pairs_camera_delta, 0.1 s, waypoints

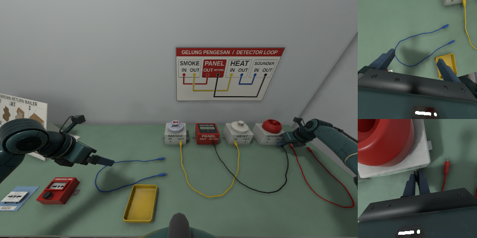R 582 142 677, 0 51 86, 100 0 0, 12. L -294 138 437, 20 49 85, 90 25 -35, 110. Base. Head 0 35. Camera 540, 0 -82 -57

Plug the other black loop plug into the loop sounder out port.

R: position x=+0 y=-4 z=+8 rotation rx=+0.9 ry=+0.1 rz=+0.2 grip=-12 | L: position x=+0 y=+0 z=+1 rotation rx=-0.1 ry=+0.0 rz=+0.3 | base forward=+1 left=+0 turn_left=+0.0 | head pan=+0.8 tilt=-0.1
